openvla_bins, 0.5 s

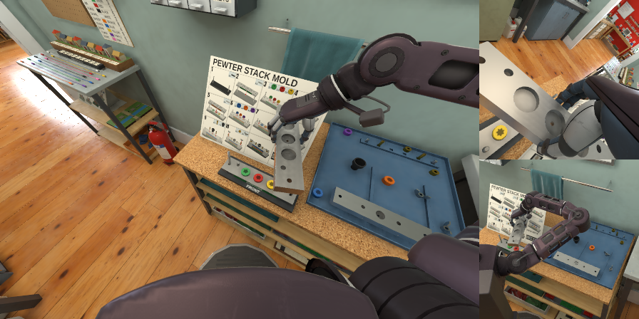R 115 -50 384, 0 57 82, -99 -14 9, 50, tips 12 6 105, 20 69 105, 5 69 106, -9 36 47, -18 35 43. Base. Camera 510, 0 -57 -82

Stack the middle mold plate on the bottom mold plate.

115 141 143 128 88 71 111 128 128 128 128 128 128 128 128 128 128 128 128 128 128 128 128 128 128
